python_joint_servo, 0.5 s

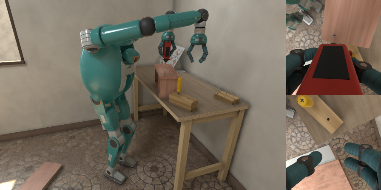R joints 113 14 -76 34 101 -98 22, 563 38 1094, 2 1 -100, 93 37 2, 30, tips 0 -24 146, 12 23 147, -12 23 147. L joints 107 66 -74 120 -66 89 113, 345 133 1090, -3 -3 -100, 81 58 -4, 34, tips 0 25 143, 12 -27 146, -12 -26 146. Torso joints 484. Base. Camera 729 -1020 1325, -40 82 -41, 90 44 1
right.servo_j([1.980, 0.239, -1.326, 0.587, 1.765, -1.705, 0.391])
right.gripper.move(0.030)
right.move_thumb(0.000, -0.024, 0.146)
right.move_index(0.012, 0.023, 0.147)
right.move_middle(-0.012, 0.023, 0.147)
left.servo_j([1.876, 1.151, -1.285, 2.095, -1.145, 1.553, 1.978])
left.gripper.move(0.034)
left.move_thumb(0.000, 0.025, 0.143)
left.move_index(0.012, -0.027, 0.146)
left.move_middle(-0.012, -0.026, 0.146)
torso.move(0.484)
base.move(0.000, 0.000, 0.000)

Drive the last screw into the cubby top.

right.servo_j([1.988, 0.238, -1.325, 0.581, 1.765, -1.708, 0.388])
right.gripper.move(0.031)
right.move_thumb(0.000, -0.025, 0.145)
right.move_index(0.012, 0.024, 0.146)
right.move_middle(-0.012, 0.024, 0.146)
left.servo_j([1.859, 1.151, -1.298, 2.116, -1.171, 1.536, 1.982])
left.gripper.move(0.020)
left.move_thumb(0.000, -0.019, 0.117)
left.move_index(0.012, 0.012, 0.129)
left.move_middle(-0.012, 0.012, 0.129)
torso.move(0.483)
